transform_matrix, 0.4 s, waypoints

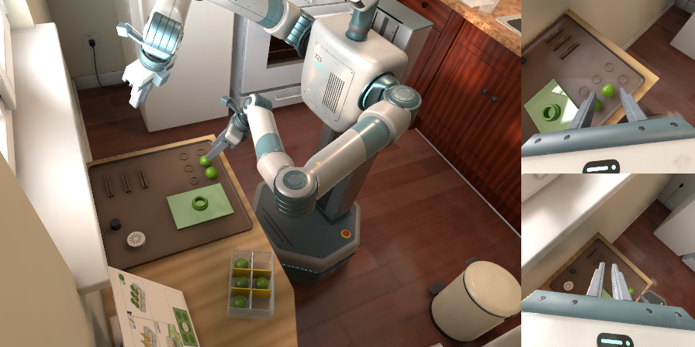R 707 -121 364, 18 -39 -90, -90 -44 1, 17. L 489 -98 84, 38 -35 -85, -72 -69 -4, 54. Base. Camera 945 699 1041, -43 -50 -75, -83 55 11
right matrix: 0.401 -0.898 0.183 0.707 -0.810 -0.440 -0.388 -0.121 0.429 0.008 -0.903 0.364; gripper: 0.017
left matrix: 0.575 -0.724 0.382 0.489 -0.634 -0.689 -0.351 -0.098 0.517 -0.040 -0.855 0.084; gripper: 0.054
base: 0.000 0.000 0.000

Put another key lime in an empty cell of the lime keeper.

right matrix: 0.401 -0.898 0.183 0.707 -0.809 -0.440 -0.389 -0.121 0.429 0.008 -0.903 0.364
left matrix: 0.575 -0.724 0.382 0.508 -0.634 -0.689 -0.351 -0.115 0.517 -0.040 -0.855 0.038
